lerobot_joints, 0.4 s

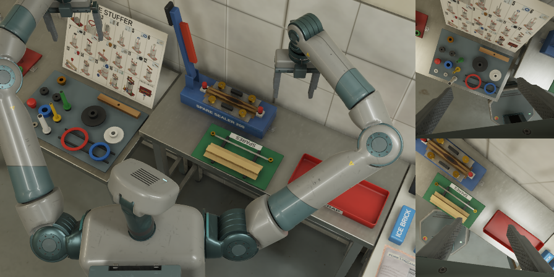R joints 155 56 -128 99 -55 104 -143, 482 -413 1154, 0 0 -100, -3 -100 0, 89. L joints 135 20 -125 55 -47 102 -153, 680 230 1194, 0 0 -100, 0 -100 0, 128. Torso joints 571. Base. Camera -488 -181 2447, 53 1 -85, 0 -100 -2
{"right_j1.pos": 154.6, "right_j2.pos": 55.6, "right_j3.pos": -128.0, "right_j4.pos": 98.8, "right_j5.pos": -55.1, "right_j6.pos": 103.8, "right_j7.pos": -142.5, "right_grip.pos": 70, "left_j1.pos": 134.9, "left_j2.pos": 19.5, "left_j3.pos": -125.0, "left_j4.pos": 55.4, "left_j5.pos": -47.1, "left_j6.pos": 101.6, "left_j7.pos": -152.9, "left_grip.pos": 100, "t1.pos": 571.1, "forward.pos": 0.0, "left.pos": 0.0, "turn_left.pos": 0.0}

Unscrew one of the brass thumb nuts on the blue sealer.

{"right_j1.pos": 147.2, "right_j2.pos": 54.1, "right_j3.pos": -126.8, "right_j4.pos": 102.8, "right_j5.pos": -57.8, "right_j6.pos": 95.9, "right_j7.pos": -99.4, "right_grip.pos": 28, "left_j1.pos": 134.8, "left_j2.pos": 19.6, "left_j3.pos": -125.1, "left_j4.pos": 55.5, "left_j5.pos": -47.1, "left_j6.pos": 101.5, "left_j7.pos": -152.9, "left_grip.pos": 100, "t1.pos": 571.6, "forward.pos": -0.2, "left.pos": 0.0, "turn_left.pos": 0.0}
